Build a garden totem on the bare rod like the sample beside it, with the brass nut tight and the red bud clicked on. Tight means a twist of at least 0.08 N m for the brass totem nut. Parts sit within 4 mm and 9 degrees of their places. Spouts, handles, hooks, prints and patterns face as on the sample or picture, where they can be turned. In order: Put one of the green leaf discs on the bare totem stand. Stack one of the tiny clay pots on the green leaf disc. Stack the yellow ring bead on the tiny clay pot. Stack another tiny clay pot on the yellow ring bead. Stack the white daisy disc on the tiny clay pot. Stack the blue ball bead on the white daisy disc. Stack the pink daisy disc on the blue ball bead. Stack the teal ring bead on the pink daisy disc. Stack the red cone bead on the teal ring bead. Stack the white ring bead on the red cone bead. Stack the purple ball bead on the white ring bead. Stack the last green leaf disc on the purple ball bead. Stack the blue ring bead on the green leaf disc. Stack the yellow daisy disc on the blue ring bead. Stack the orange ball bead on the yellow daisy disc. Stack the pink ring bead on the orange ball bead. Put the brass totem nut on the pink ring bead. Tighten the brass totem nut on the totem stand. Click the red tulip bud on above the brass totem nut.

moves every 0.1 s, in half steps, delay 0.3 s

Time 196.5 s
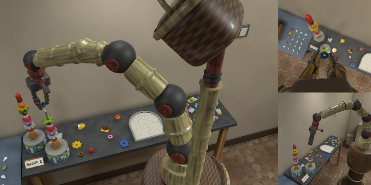C540 R379724495485598515574500568029e481626444

hold
R506496502
R507496504
hold
hold
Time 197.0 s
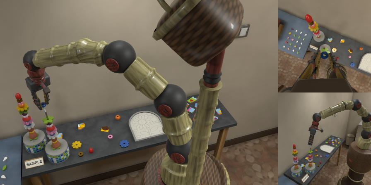C540 R378724495486598515574500568029e481626444

hold
R501498498
R500500500
R502504501
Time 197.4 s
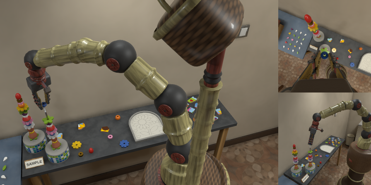C540 R379724496486598515574500567029e481626444

R502504501
R503504500
R503504500
R503506500
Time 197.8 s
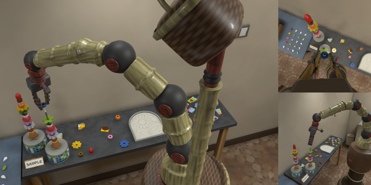C540 R379725496486598515574500567029e481627444

R503504500
R503504500
R503504500
R503504500
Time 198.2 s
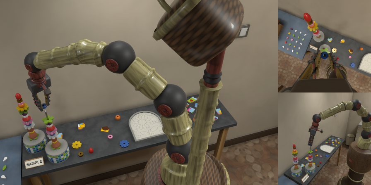C540 R379727496486598515574500567029e481627444

R503502500
hold
hold
hold
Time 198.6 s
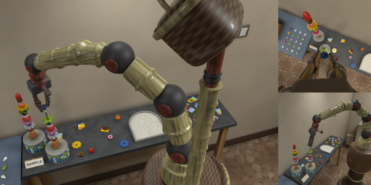C540 R379728496486598515574500567029e480628444

R504524501
R504552501
R504570501
R503568500500498500500
R503554500
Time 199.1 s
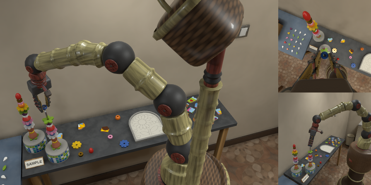C540 R379732496486598515574500567029e479629445

R504536498
R503514500
R503502500500500500515
hold
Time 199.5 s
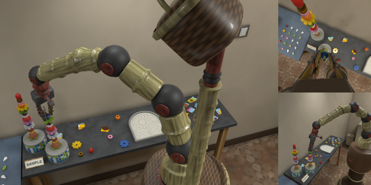C540 R379746496486598515573500568029e476633447

hold
hold
hold
hold
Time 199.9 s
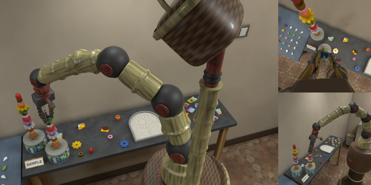C540 R379747496486598515573500568029e475634447

hold
hold
hold
hold
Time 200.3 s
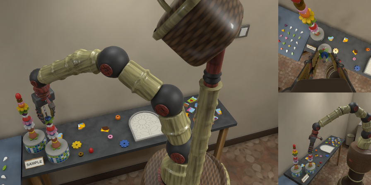C540 R379747496486598515573500568044e475634447

R519488482
R536480465
R548474451500496500500
R551478451500492500523
R543494463498482499500
R537518479495474496500
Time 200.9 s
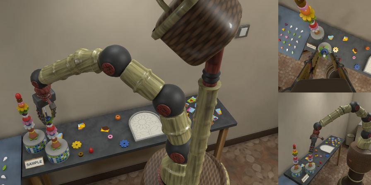C540 R383745491486598515573500568044e481629443

R534540495495468493500
R534552503497466495500
R535558512498464496500
R537562519498464496500
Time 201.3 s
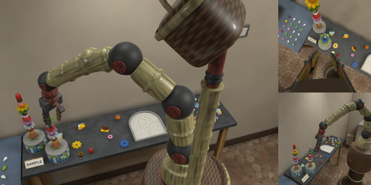C540 R392746484485598512562500578050e486626441

R531564525497464495500
R528564532498466496500
R524564537498466496500
R521560537498464496500
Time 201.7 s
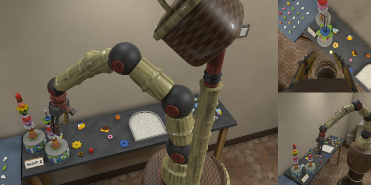C540 R399759487486599507539499592067e484630446

R520558538500464494500
R515558540501464496500
R513558540501464496500
R510558540501464496500
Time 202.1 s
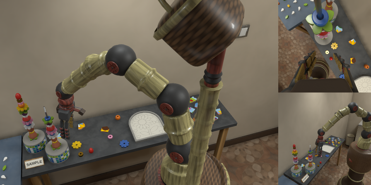C540 R403774495489599501514500599067e479638454

R505556539501466496500
R502554537503466497500
R497554534503464497500
R494556532504464495500
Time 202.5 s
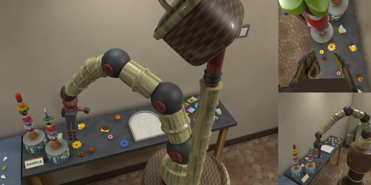C540 R405785503492600499490500600067e475645461

R489560525504464495500
R487560518504466495500
R488554511503468497500
R490546505504472498500
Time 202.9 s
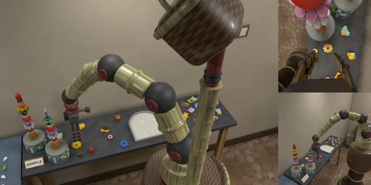C540 R404800511496600498461500592067e467659469

R494534500504478498500
R497522497503486500500
R500508497502492501500
R501500498
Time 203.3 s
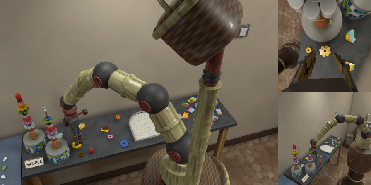C540 R401812514500600499442500581067e462668472

R503496500500500500500
hold
hold
hold
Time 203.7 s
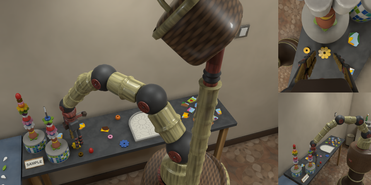C540 R401814514500600500437500578067e462669472

hold
R501496496
R500496494
hold
hold
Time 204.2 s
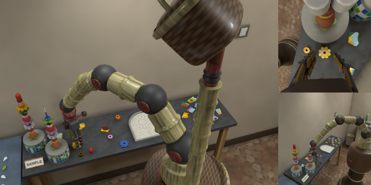C540 R401814514500600500437500578067e462669472

hold
R500508497
R497520497
R498526496
R497522497502498501495
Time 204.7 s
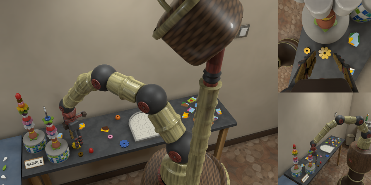C540 R401814513500600500437500578067e462669472

R501518496
R503514497500500500500
hold
hold
